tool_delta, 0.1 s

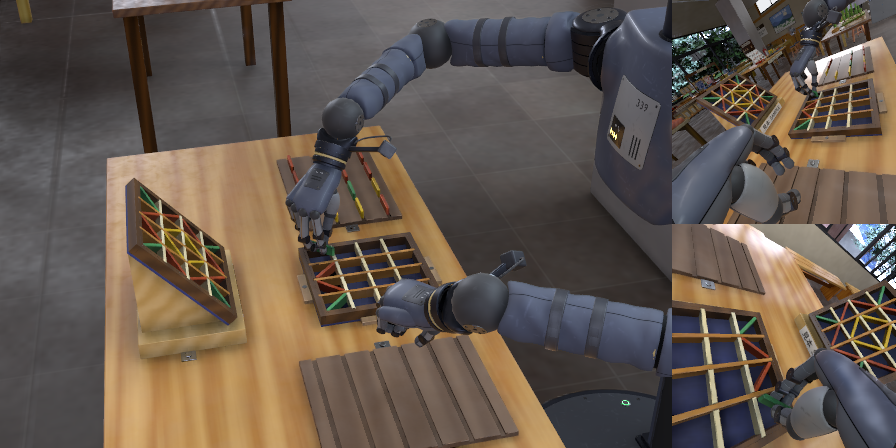R -56 883 1366, -1 100 -1, -54 -1 -84, 1, tips 15 38 124, 24 53 126, 6 54 125, -10 43 56, -22 42 51. L 79 837 1057, -6 94 33, 72 27 -64, 24, tips 15 -27 124, 24 -66 125, 6 -66 126, -10 -40 66, -21 -39 60. Base. Camera 929, -2 53 85, 100 3 0

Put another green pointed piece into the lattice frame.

R499500502497507507499t502516494i498490496m500493497r500500500l501499501 L500500500500500500499t500499500i500500500m500500500r500500500l500500500 B500500500
